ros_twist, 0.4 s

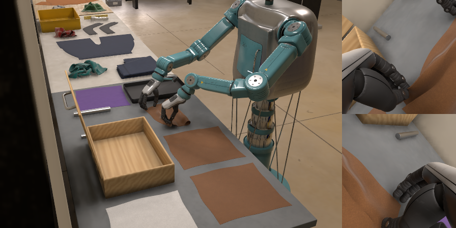R 616 -93 871, 1 0 -100, 96 29 1, 39, tips 15 20 124, 21 74 125, 4 75 125. L 580 104 885, 0 0 -100, -99 13 0, 0, tips 16 -45 122, 23 -54 124, 5 -51 123. Base. Camera 1080 1492 1736, -30 -82 -48, -94 34 0

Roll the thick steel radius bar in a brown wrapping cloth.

right_twist: {linear: {x: 0.000, y: 0.000, z: -0.020}, angular: {x: 0.00, y: 0.00, z: 0.00}}
right_gripper: {position: 0.042}
right_thumb: {thumb_x: 0.000, thumb_y: 0.000, thumb_z: 0.000}
right_index: {index_x: 0.000, index_y: 0.000, index_z: 0.000}
right_middle: {middle_x: 0.000, middle_y: 0.000, middle_z: 0.000}
left_twist: {linear: {x: 0.000, y: 0.000, z: 0.000}, angular: {x: 0.00, y: 0.00, z: 0.00}}
left_gripper: {position: 0.000}
left_thumb: {thumb_x: 0.000, thumb_y: 0.000, thumb_z: 0.000}
left_index: {index_x: 0.001, index_y: 0.003, index_z: 0.000}
left_middle: {middle_x: 0.000, middle_y: 0.000, middle_z: 0.000}
cmd_vel: {linear: {x: 0.000, y: 0.000}, angular: {z: 0.000}}
